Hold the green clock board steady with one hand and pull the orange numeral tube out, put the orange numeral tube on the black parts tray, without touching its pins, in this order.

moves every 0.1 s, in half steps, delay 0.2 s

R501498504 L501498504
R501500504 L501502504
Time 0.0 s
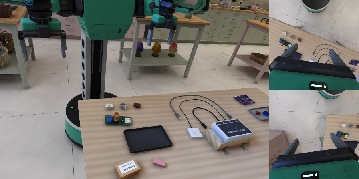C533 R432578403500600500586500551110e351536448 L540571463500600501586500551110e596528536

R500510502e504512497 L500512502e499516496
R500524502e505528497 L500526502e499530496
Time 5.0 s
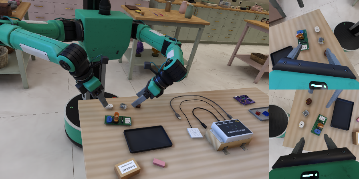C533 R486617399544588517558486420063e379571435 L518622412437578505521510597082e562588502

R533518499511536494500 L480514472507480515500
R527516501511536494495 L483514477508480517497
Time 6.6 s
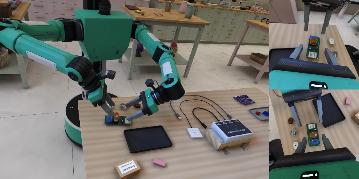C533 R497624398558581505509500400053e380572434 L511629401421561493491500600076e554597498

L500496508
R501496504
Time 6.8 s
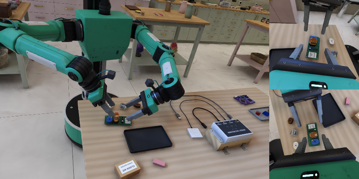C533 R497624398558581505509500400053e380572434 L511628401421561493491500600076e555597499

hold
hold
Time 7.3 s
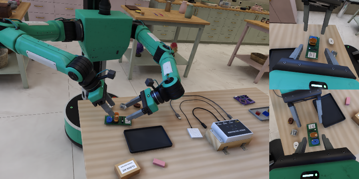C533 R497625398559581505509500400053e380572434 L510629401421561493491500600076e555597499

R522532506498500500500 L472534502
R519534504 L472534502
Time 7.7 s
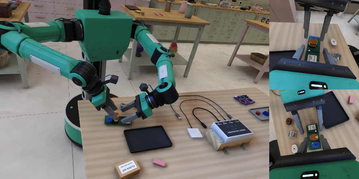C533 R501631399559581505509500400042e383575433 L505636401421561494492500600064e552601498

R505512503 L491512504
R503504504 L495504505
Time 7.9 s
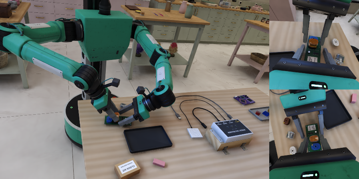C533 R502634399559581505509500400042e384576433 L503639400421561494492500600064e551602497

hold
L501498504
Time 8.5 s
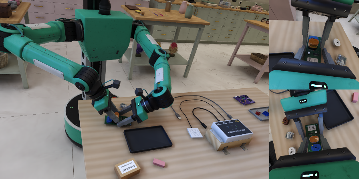C533 R502635399559581505509500400042e384576432 L503640400421562494492500600053e550603497

hold
L501502504
L501506504500500500490
hold
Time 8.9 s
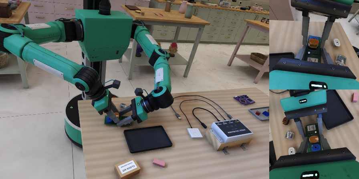C533 R502635399559581505509500400042e384576432 L503640400421561494492500600053e550603497

hold
hold
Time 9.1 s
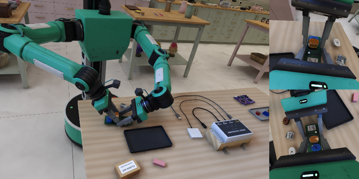C533 R502634400559581505509499400042e384576432 L503640400421561494492500600053e549603497

hold
R500498502500500500482
hold
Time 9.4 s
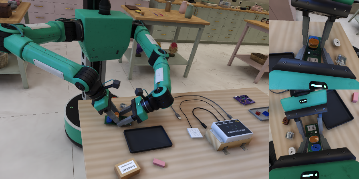C533 R502635400559581505509500400042e384576432 L503640400421561494492500600053e549603497

hold
hold
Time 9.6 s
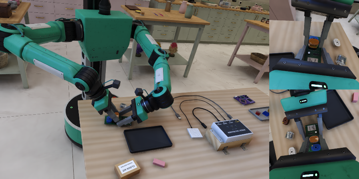C533 R502635399559581505509500400030e384576432 L503640400421561494492500600053e549603497

R500496502 L501510504
R500492502500500500492 L501514504
R500488502 L501518504
R500482502 L501522504500500498500
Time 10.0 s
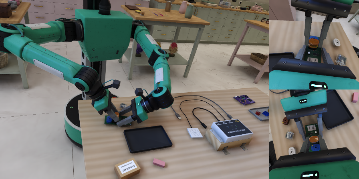C533 R502635399559581505509500400030e384576432 L503640400421561494492500600053e549603497

R500474502
R502468502
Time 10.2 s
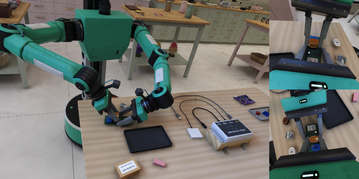C533 R502635399559581505509500400030e384576432 L503640400421560494492500600053e549603497

R502462502
R500460502e502486502
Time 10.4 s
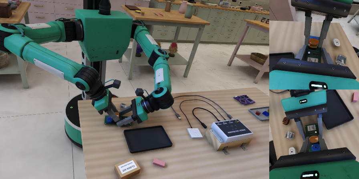C533 R502634400558581505509500400030e385575432 L503640400420560494493500600053e549603497

R500478502e502488502
R502480500
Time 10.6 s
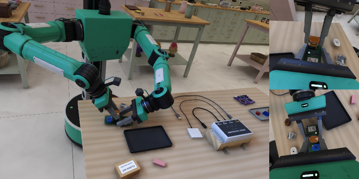C533 R502629400559581505509499400030e384574433 L503640400420560494492500600053e549603497

R502486500
hold
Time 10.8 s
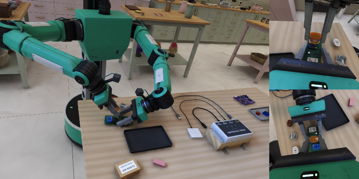C533 R502627400559581505509500400030e384572433 L503640400420560494492500600053e549603497

hold
hold
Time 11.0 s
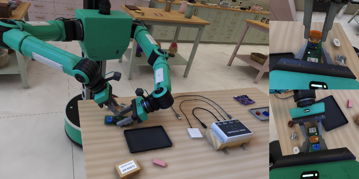C533 R502626400559581505509500400030e384572433 L503640400420560494492500600053e549603497

hold
hold
R502500500
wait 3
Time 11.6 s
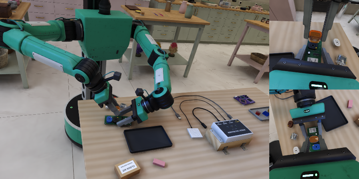C533 R502626399559581505509500400030e384572433 L503640400420560494492500600053e549603497

R501498496 L501510504501500496507
R502498489 L501502504501500496511
R504496481 L501496504
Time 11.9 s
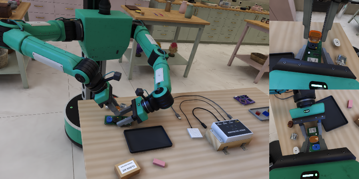C533 R502626399559581505509500400030e384572433 L503640400420560494492500600053e549603497

R506490472
R510488461
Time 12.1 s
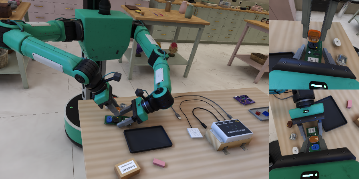C533 R503626397559581505509500400030e385573433 L503640400421561494492500600064e549603497

R518490451 L501492506
R534492446 L509478506
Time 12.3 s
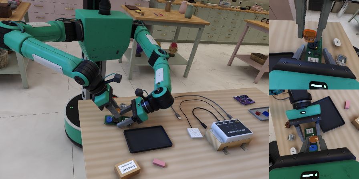C533 R503625394559581505509500400030e388573432 L503640400421561494492500600064e550603497

R550494445 L521458512
R565500452 L532436528
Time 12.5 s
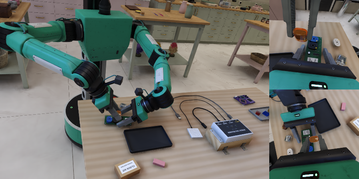C533 R505624388559581505509500400030e393574431 L503639400421562494492500600064e550602497

R574510464 L540422545
R573522479 L536424566e596472547
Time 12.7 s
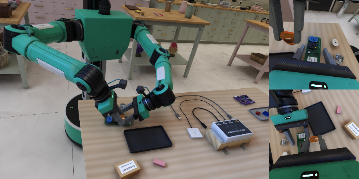C533 R511624382559581506509500400030e402576429 L505634401422562494492500600064e556600499

R565532490e582518501 L527436578
R547538498e560518502 L517456570
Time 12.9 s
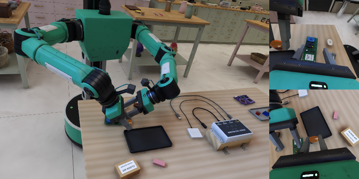C533 R519626378559581506509500400030e412578429 L510626406422562494492500600064e566596504

R527538502e537524500 L509472551500500502500
R511530502e518524500 L502486528
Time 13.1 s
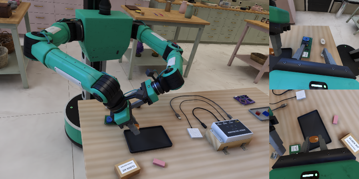C533 R525630378559581506509500400030e418579429 L512620414422562494492500600064e575595510

R505518503e514518499
R501510504
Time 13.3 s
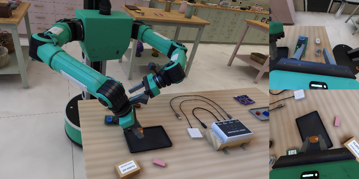C533 R528634378559581505509500400030e419581429 L513618419422562493492500600064e579595512

R499510504
hold
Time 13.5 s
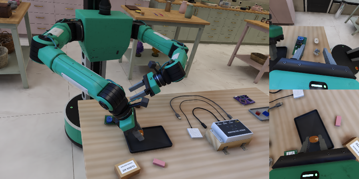C533 R528635378559581505509500400030e419582429 L513618419422562494492500600064e579595512

hold
R500500502
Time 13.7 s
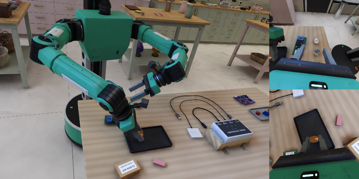C533 R528636378559580505509500400030e419582429 L513618419421562494492500600064e579595512

hold
hold
hold
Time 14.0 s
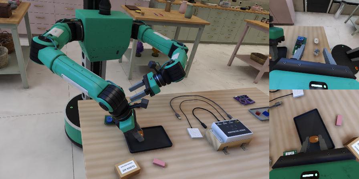C533 R528636378559580505509500400030e419582429 L513618419421562494492500600064e579595512

L500498502
L502498500
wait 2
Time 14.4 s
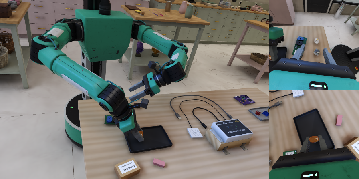C533 R528636378559580505509500400030e419582429 L513618419421562494492500600064e578595512

hold
R500502502500500500520
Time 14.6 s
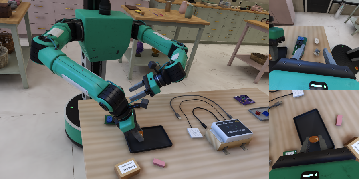C533 R528636378559580505509500400030e419582429 L513618419421562494492500600064e578595512

hold
hold
hold
